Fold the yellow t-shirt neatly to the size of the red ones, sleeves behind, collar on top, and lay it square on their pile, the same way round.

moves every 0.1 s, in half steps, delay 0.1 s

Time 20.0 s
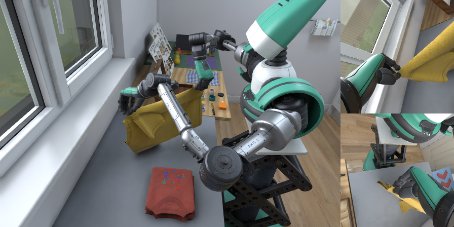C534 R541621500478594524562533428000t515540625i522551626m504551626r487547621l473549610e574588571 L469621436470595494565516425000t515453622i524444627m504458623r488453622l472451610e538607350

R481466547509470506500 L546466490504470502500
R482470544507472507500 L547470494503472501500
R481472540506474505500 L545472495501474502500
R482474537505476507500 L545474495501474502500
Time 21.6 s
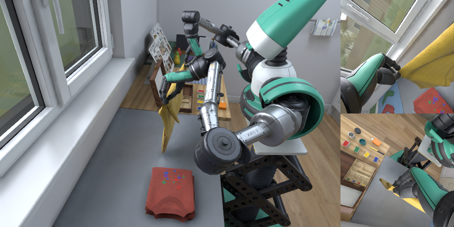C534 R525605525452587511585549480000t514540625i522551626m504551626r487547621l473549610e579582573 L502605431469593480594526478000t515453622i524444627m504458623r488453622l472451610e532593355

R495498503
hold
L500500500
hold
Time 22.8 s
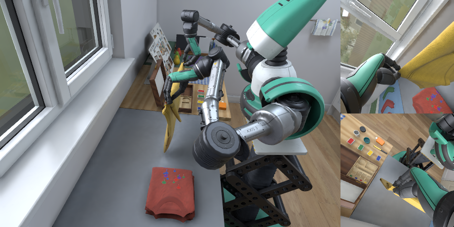C534 R523605526451587511585550483000t514540625i522551626m504551626r487547621l473549610e579582573 L504605431470593479595526481000t515453622i524444627m504458623r488453622l472451610e532592356

hold
hold
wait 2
R500494500499500503500 L500494500
R500490500 L500488500501500502500e502484496
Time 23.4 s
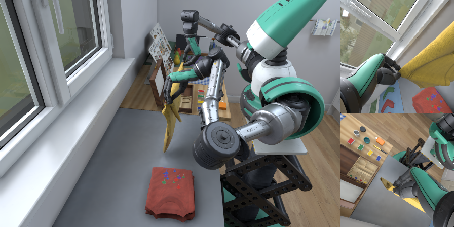C534 R523605526451586511585550483000t514540625i522551626m504551626r487547621l473549610e579582573 L504605431470593479595526481000t515453622i524444627m504458623r488453622l472451610e532592356

R500486500501500504500 L500484500e504476495
R500484500501500504500 L502482499501500502500e505472494
R500482500500500507500 L502480499501500502500e504478495
R500482500 L500480500e504476495
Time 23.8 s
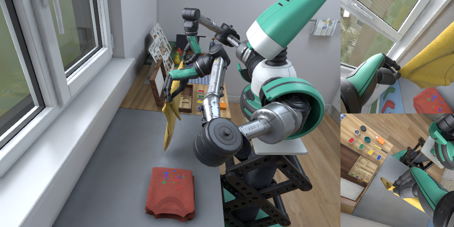C534 R523602526448585511583553483000t514540625i522552626m504551626r487547621l473549610e579581573 L504602431469593480594527481000t515453622i524444627m504458623r488453622l472451610e532587355

R501484502501500504500e506490501 L500482500499500503500e503478498
R500486500501500504500 L499486498e505480494
L500492500501500502500
R502496499 L500496500
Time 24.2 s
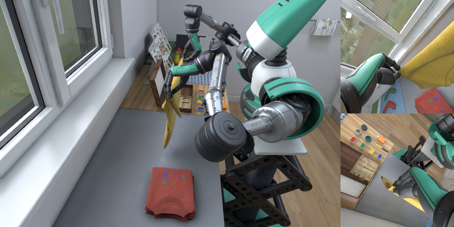C534 R523599526445583511581556483000t514540625i522552626m504551626r487547621l473549610e580579573 L504599431468592480594529481000t515453622i524444627m504458623r488453622l472451610e533584354

hold
hold
hold
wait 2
R409524517e459496482 L410522518e498494504
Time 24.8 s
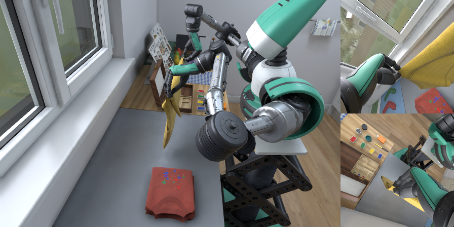C534 R523598526445583511581556483000t514540625i522552626m504551626r487547621l473549610e580579573 L504598431467592480594529481000t515453622i524444627m504458623r488453622l472451610e533584354

R324556534e418492459 L325554536e485510520
R294610540501498497500e404508450 L293608539501500502500e475542534
R323648535502498496500e414530450 L323650532501500504500
R378652524501498494500e432542457 L377652522501502509500e483578531
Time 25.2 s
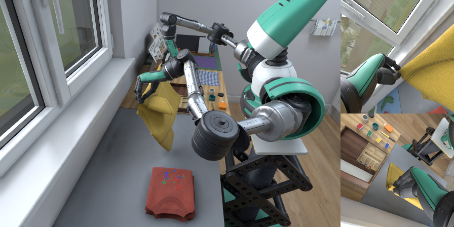C534 R484622533448585510583553483000t514540625i522552626m504551626r487547621l473549610e563581564 L465622439467592479594529482000t515453622i524444627m504458623r488453622l472451610e529590361

R425626515499500496500e452540465 L425628515
R458588510501500497500 L460592508503502508500
R473558507501500497500 L475558505503500508500
R485530503 L485530503
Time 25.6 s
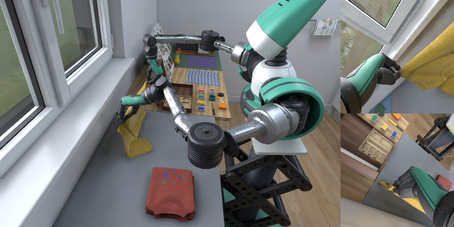C534 R476638535451587510585550483000t514540625i522552626m504551626r487547621l473549610e554588557 L457637441464591481592533481000t515453622i524444627m504458623r488453622l472451610e528601365

hold
hold
hold
hold
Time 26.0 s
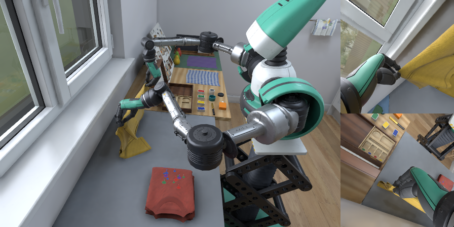C534 R475639535451587510585550483000t514540625i522552626m504551626r487547621l473549610e554588557 L456639441463591481592534481000t515453622i524444627m504458623r488453622l472451610e528601365

hold
hold
hold
hold
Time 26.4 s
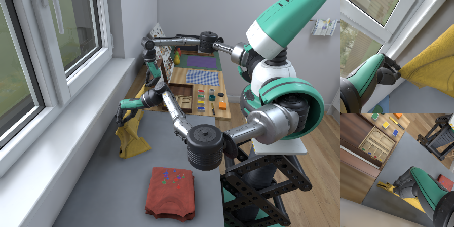C534 R475639535451587510585550483000t514540625i522552626m504551626r487547621l473549610e554588557 L456639441463591481592534481000t515453622i524444627m504458623r488453622l472451610e528601365

hold
hold
hold
R500500500
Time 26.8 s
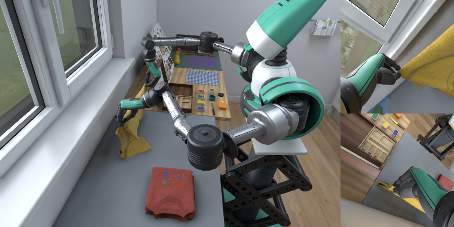C534 R475639535451587510585550483000t514540625i522552626m504551626r487547621l473549610e554588557 L456639441463591481592534481000t515453622i524444627m504458623r488453622l472451610e528601365

hold
hold
hold
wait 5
R493502500499498503500 L496502501501500504500
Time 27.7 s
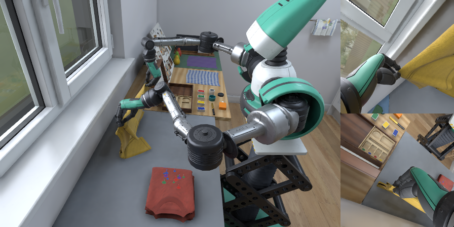C534 R475639535451587510585550483000t514540625i522552626m504551626r487547621l473549610e554588557 L456639441463591481592534481000t515453622i524444627m504458623r488453622l472451610e528601365

R487506502500498507500 L488506501502498506500
R480510502501498509500 L484512501501498509500
R477512502502498510500 L481512501502498510500
R474514501502498510500 L480514502501498512500
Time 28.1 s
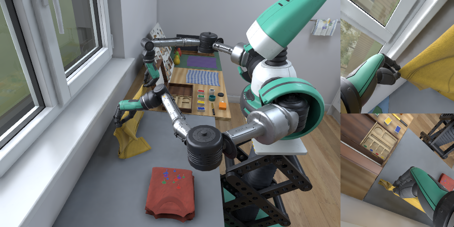C534 R471641536446584510582555485000t514540625i522552626m504551626r487547621l473549610e553589556 L453641441458589482590539483000t515453622i524444627m504458623r488453622l472451610e528603366

R472516502501498512500 L478514500502498513500
R469516504502498513500 L477518502502498513500
R469516504502498513500 L477518502504498512500
R468518503503498515500 L475516503502498513500
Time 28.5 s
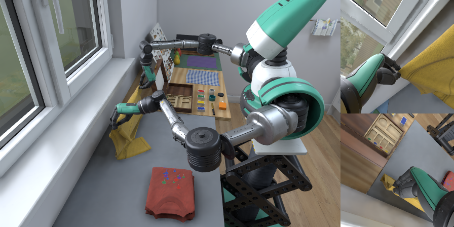C534 R465644536439579510578562486000t514541625i522552626m504551626r487547621l473549610e552591555 L448644441451585482587547485000t515453622i524444627m504458623r488453622l472451610e527606368

R470518502503496515500m501489494 L477516502503498515500
R470516502502496513500 L477516502503498515500
R471514503502498513500 L477516502502498513500e496508512
R472514502502498513500e494502495 L480516502501498512500
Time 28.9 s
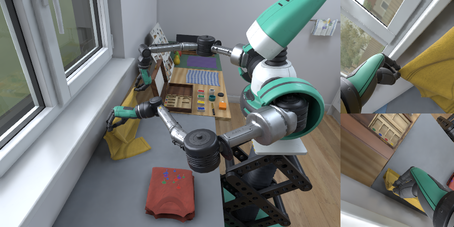C534 R458648537432572511571569489000t514541625i522552626m505552626r487547621l473549610e551593553 L443648442443580483582555487000t515453622i524444627m504458623r488453622l472451610e527609370

R475514503501498512500 L482512503502498510500
R480510502501498509500 L484510501502498510500
R485510503500498507500 L487508502501498509500
R490504500 L493504500
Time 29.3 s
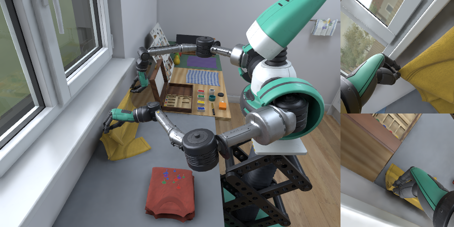C534 R453650538427568510567574490000t514541625i522552626m505552626r487547621l473549610e550594552 L439650442438576482578561488000t515453622i524444627m504458623r488453622l472451610e527611373

R496500501 L497502499501500502500
R500498500501500502500
hold
hold
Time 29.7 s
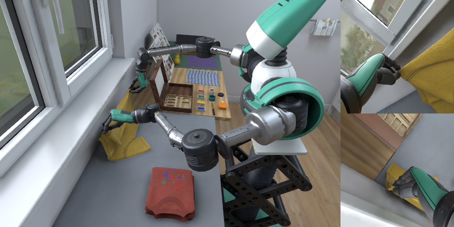C534 R453650538426567510566575491000t514541625i522552626m505552626r487547621l473549610e550594552 L439650442437576483578562489000t515453622i524444627m504458623r488453622l472451610e527611373

R502500499
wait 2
R498500501 L500500500
R490510502499498503500 L496510501501498504500
R478520503502498506500 L492520503502496506500
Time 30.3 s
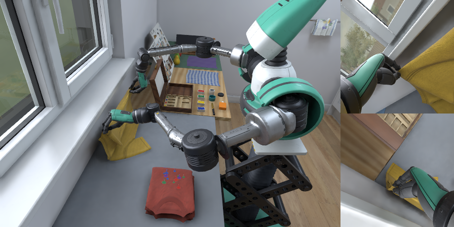C534 R452651538426567510566575491000t514541625i522552626m505552626r487547621l473549610e550594552 L438650442437576483578562489000t515453622i524444627m504458623r488453622l472451610e527612373

R472528502502496506500 L490528502502496506500
R472530502502496506500 L487526502502496506500
R475528503499496506500 L488528501501496504500
R482524503501496504500 L492524503499498506500
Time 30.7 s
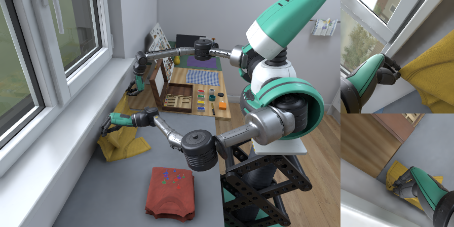C534 R447656538423563509563577493000t514541625i522552626m505552626r487547621l473549610e547598548 L436656443434573482575565492000t515453622i524444627m504458623r488453622l472451610e527616377

R491514501501498504500 L497516502
R504506499500500500500 L507508500
R547506497499500491500 L550506495501498494500e506498477
R589512492497498482500 L594514488499496488500e514500456
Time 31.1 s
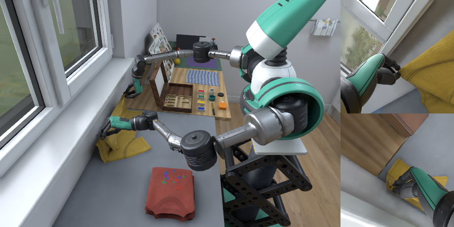C534 R448660538424564508564577493000t514541625i522552626m505552626r487547621l473549610e548599549 L438660443434573481575566492000t515453622i524444627m504458623r488453622l472451610e527617376

R604530492498498477500 L610530487499498484500e516508457
R595548490497498475500 L601548488497498482500e519518467
R579558491499498474500 L582560489497498482500e518522480
R563554493497498475500 L568556492499498484500e514520488
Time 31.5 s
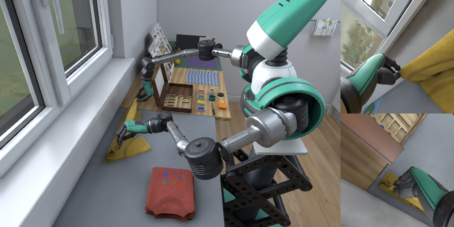C534 R466667536433574506574567493000t514541625i522552626m505552626r487547621l473549610e555600557 L457667441442579479581558493000t515453622i524444627m504458623r488453622l472451610e531620370

R538534495499500484500 L541536496499498488500
L518514497
hold
hold
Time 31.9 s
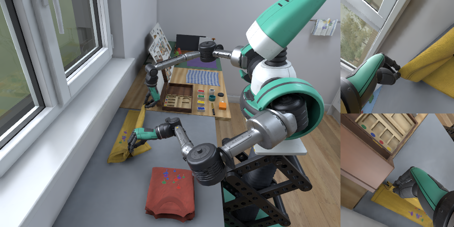C534 R472673536440580505580560493000t514541625i522552626m505552626r487547621l473549610e556601558 L464673440447582479585553493000t515453622i524444627m504458623r488453622l472451610e532621369

hold
R500500500
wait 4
R504498499502502499500 L504500499
R508498497504504499500 L509500499
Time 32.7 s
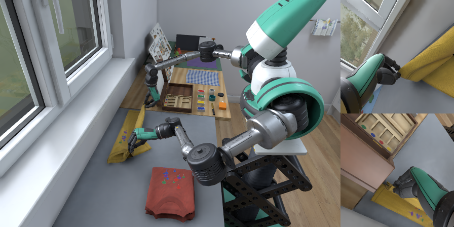C534 R472673536440580505580560493000t514541625i522552626m505552626r487547621l473549610e556601558 L464673440447582478585553493000t515453622i524444627m504458623r488453622l472451610e532621369

R512498496509504499500 L513500498499500498500
R515498497510506498500 L516498499
R517498496510506498500 L516498499501500497500
R517500496510508498500 L518498497
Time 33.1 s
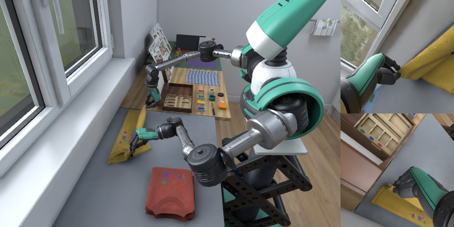C534 R475673535442580512580559493000t514541625i522552626m505552626r487547621l473549610e556601558 L467673439448582478585552493000t515453622i524444627m504458623r488453622l472451610e532622368

R517500496512508499500e496490498 L518498497
R518500495512508499500 L518500497499500498500
R517498496510506498500 L518500497
R515498497509506499500 L516500499501500497500
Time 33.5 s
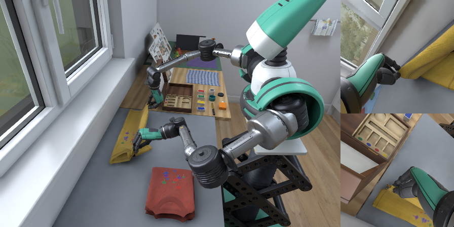C534 R478673535443579522580559494000t514541625i522552626m505552626r487547621l473549610e555599558 L471673439449583478586551493000t515453622i524444627m504458623r488453622l472451610e533622366

R513498498509506499500 L514498500
R512500496506506498500 L512498499
L509500499499500498500
hold
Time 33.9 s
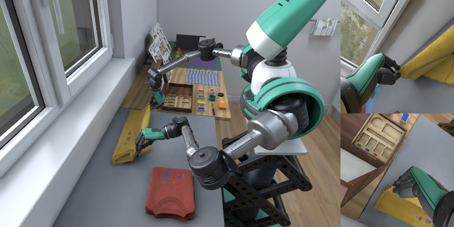C534 R481673534445579528581559493000t514541625i522552626m505552626r487547621l473549610e555599557 L473673439450584478586550493000t515453622i524444627m504458623r488453622l472451610e534622366

hold
hold
R503500501 L504498499500498500500
R506498501502498499500 L509498499
R507498500 L514498500500498500500
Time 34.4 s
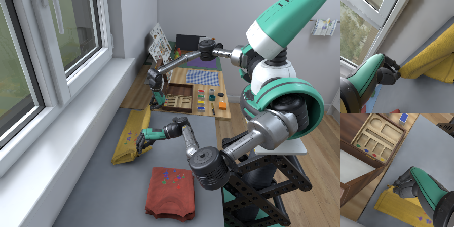C534 R482673534445579528581558494000t514541625i522552626m505552626r487547621l473549610e555599557 L474673439450584478587550493000t515453622i524444627m504458623r488453622l472451610e534622366

R507498500502496499500 L516498499500496500500
R507498500 L518496497
R507498500500496500500 L518496497500496500500e498496501
R507498500 L518498497500496500500
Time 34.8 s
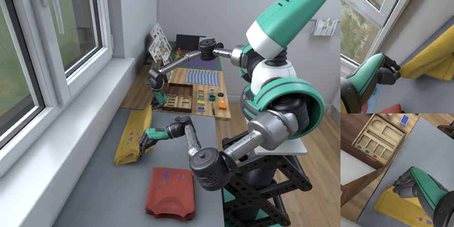C534 R483673534445579527581558496000t514541625i522552626m505552626r487547621l473549610e556599558 L478673438451584477587550496000t515453622i524444627m504458623r488453622l472451610e534623366

R508498502502498499500 L517498500499496498500
R507500500502498499500 L516498499
R504498499 L512498499502498499500
R504498499500498500500 L506498498500498500500
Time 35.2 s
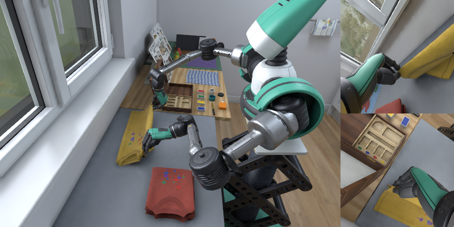C534 R484673534445579527582558498000t514541625i522552626m505552626r487547621l473549610e557599559 L481672438452584476587549497000t515453622i524444627m504458623r488453622l472451610e534623366

L503498501500498500500
R500500500
hold
hold
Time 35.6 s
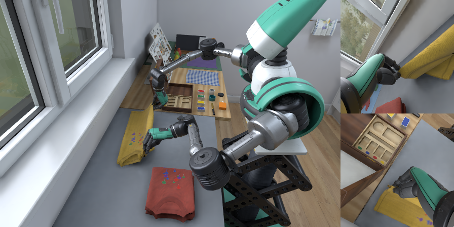C534 R484673534445579526582558498000t514541625i522552626m505552626r487547621l473549610e557599559 L481672438452584475587549498000t515453622i524444627m504458623r488453622l472451610e534623366

hold
R502504499501500497500 L502506499
R504510499499500496500 L504512499501500497500
R504514499498500494500 L506516498499502496500
R504516499500500493500 L506516498499502496500
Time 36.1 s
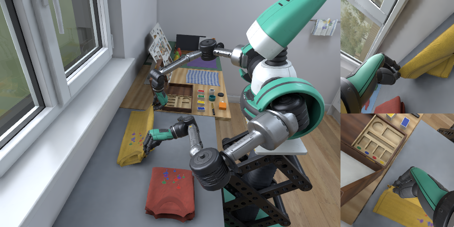C534 R485675534447581526583555498000t514541625i522552626m505552626r487547621l473549610e556600558 L482674438453585476588547498000t515453622i524444627m504458623r488453622l472451610e534624366

R506518498500500493500 L506520498501500494500
R507520500499502491500 L506522498500500493500
R507520500499500491500 L506522498500500493500
R507520500500500490500 L507520500
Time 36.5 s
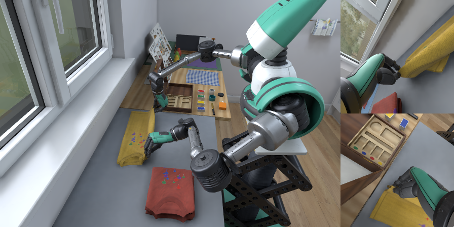C534 R486679534452584526586550497000t514541625i522552626m505552626r487547621l473549610e555601557 L483679437457587475590543497000t515453622i524444627m504458623r488453622l472451610e535625366

R507520500502500492500 L507520500499500496500
R506520498500502493500 L507522500499502496500
R506518498500500493500 L506520498501502494500e498500501
R507518500500500493500 L506518498501500494500
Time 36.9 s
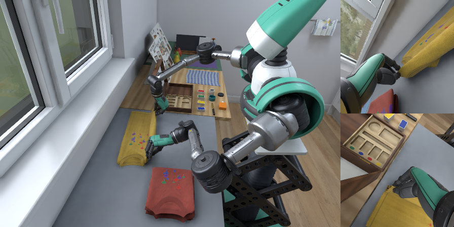C534 R488683534457586526589545497000t514541625i522552626m505552626r487547621l473549610e553604555 L485683438460588476591541496000t515453622i524444627m504458623r488453622l472451610e536626366

R507516500500500493500 L506514498499500496500
R506514498 L506516498
R506512498499500496500 L504512499501500497500
R504510499499500496500 L504510499501500497500
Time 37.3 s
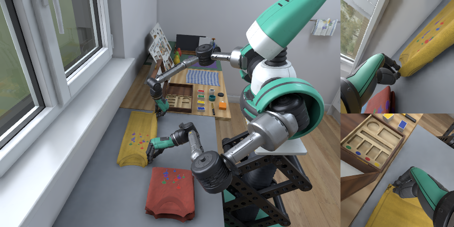C534 R489686533460588526591542497000t514541625i522552626m505552626r488547621l473549610e552605554 L486687437462589476592538496000t515453622i524444627m504458623r488453622l472451610e536627366

R503506501
hold
hold
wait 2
Rt505535481i497480490m500489494r500501501l499500500 L500500500t504476487i496521491m501504498r500499500
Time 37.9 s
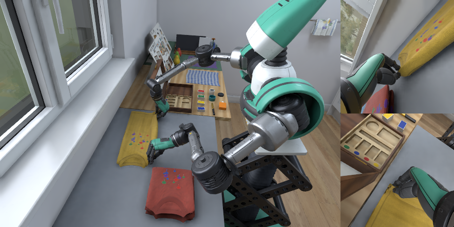C534 R489687533461589525591541497000t514541625i522552626m505552626r488547621l473549610e552606553 L486687437463590476593538496000t515453622i524444627m504458623r488453622l472451610e536627366

R502500499t503521490i498492496m499497497r499507501l499505500 L502502499t503489494i496512494m500497500r499493500l499495500
Rt501499498i499506499m499509499r500514501l498512501 Lt501510501i498498498m500484502r499486500l499487501
R504500499t501486500i499514500m500511500r500517501l500518500 L503500501t501522503i501489499m500480502r498480502l500484500
Rt502483501i500516500m500514500r501511500l500515500 L503498501t501524504i501491499r501487500l501484500
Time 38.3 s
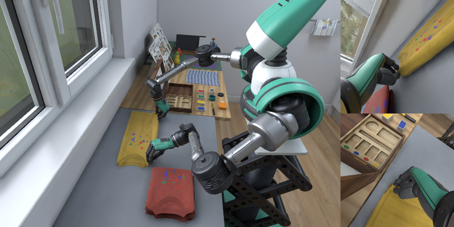C534 R490687533461589525591541497011t515535624i521561626m504561625r487562622l471563610e552606553 L486687437463590476593538496010t515465623i521436626m503442625r486436623l471437610e536628366

R503500501t501484501i500512499m500510500r500508499l501508499 Lt500519502m501486501r501492499l501491499
Rt500494500i500504499m500505500r500505499l501504499 L504498499t500506500i500498499m501493500
R503498498i500499500m500501500 Lt499500500i500501500
R504496499t500501500 L504498499t500498500m500499500
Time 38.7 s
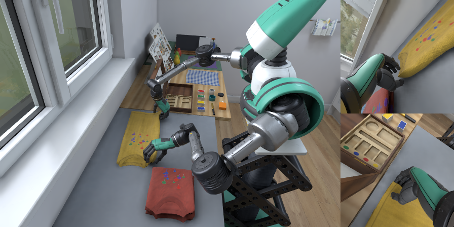C534 R490687533461589525591541497028t515525624i521568625m504568625r487568621l473569609e553606554 L487687437463590476593538496028t515475624i521432625m504433625r487432621l472431609e536628366

R504494499t500501500 L504496499
R509492499t500501500 L510492498
R515488497 L515486497
R519482499 L518482497
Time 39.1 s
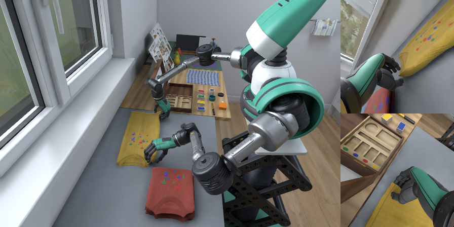C534 R493685533461589525591541497027t515526624i521567626m504568625r487568621l473570609e554605555 L489685437463590476593538496026t515474624i521433626m504432625r487432621l472431609e537627365

R517476500e509482513 L516476499
R513470498 L513470498
R509464499 L510464498
R506460498 L507460500
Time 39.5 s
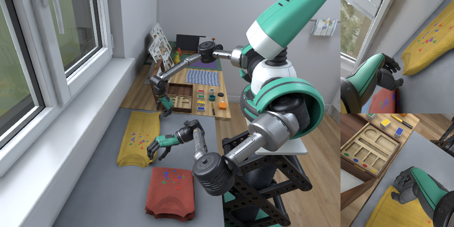C534 R495680533461589525591541497027t515526624i521567626m504568625r487568621l473570609e556602558 L492680436463590476593538496026t515474624i521433626m504432625r487432621l472431609e537626364

R503460501 L503460501e491482497
R500474500 L500474500
hold
R500498500
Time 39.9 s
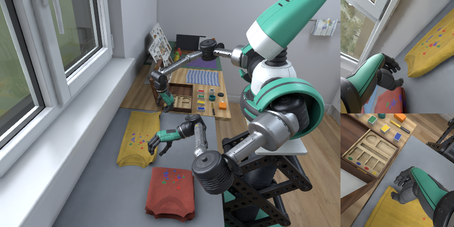C534 R495675533461589525591541497027t515526624i521567626m504568625r487568621l473570609e557600559 L492675436463590476593538496026t515474624i521433626m504432625r487432621l472431609e535623363

hold
R499498498t500497500i500503500m500502500r500503500l500503500 L501498502t500503500i500497500m500497500r500497500l500496500
R492496491497506499500t500492500i500508500m500508500r500508500l500509500 L500496507499508498500t500508500i500491500m500491500r500491500l500491500
R483496483494512499500t500490500i500511500m500510500r500510500l500510500 L500494514499516496500t500510500i500489500m500490500r500490500l500490500
R480494478491518501500t500492500i500508500m500508500l500508500 L501494519498520494500l500492500
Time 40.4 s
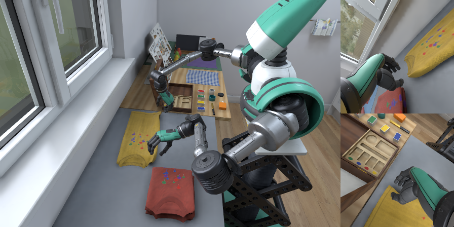C534 R494674531463589525591540492040t515520624i521574626m504574625r487575622l473577609e555600558 L492674438463590477593536491040t515480624i521425626m504425625r487424621l472423609e535623363

R476494475491520501500 L500494522497524492500
R473494472488522501500 L500492524497526492500
R472494471488522501500 L499492527499530491500
R470494470487524502500 L499494527499532491500
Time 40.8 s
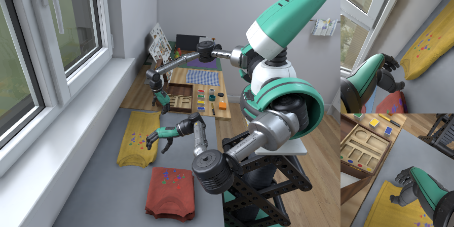C534 R489673526466591524589540478048t515516624i521578626m504578625r487579621l472581609e552601554 L492673442464591481592532477047t515484624i521422626m504422625r487421621l472419609e535620361

R468494468487526502500 L501494529499534491500e496474488
R467496467487526502500 L502494530498534490500
R466496465485528503500 L500494532498536490500
R466496465485530503500 L498496533499538488500
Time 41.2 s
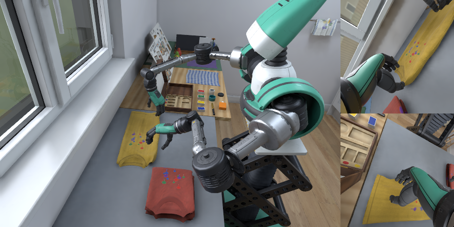C534 R483672520469593521583537458048t515515624i521578626m504578625r487579621l472581609e548603548 L492672449467593488586525455047t515484624i521422626m504422625r487421621l472419609e534615359

R466496465484530501500 L498496533499538488500
R467498467484530501500e483502475 L497496534496538488500
R466498468484530501500 L498498536496538488500
R466498468485530503500 L498498536498538490500
